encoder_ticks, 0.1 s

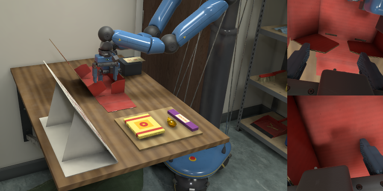R joints -23 35 62 0 -96 -69, 597 -2 13, 3 0 -100, 100 2 3, 92. L joints -11 42 64 0 -105 -78, 659 107 99, 3 0 -100, -100 -2 -3, 94. Torso joints 645. Base. Camera 1133 1492 738, -40 -80 -44, -90 42 5
1790,2444,2757,2042,957,1268,92,1927,2528,2781,2044,851,1156,94,645,0,0,2048

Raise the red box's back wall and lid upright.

1793,2457,2713,2050,972,1266,92,1923,2499,2811,2047,833,1161,90,644,0,0,2048
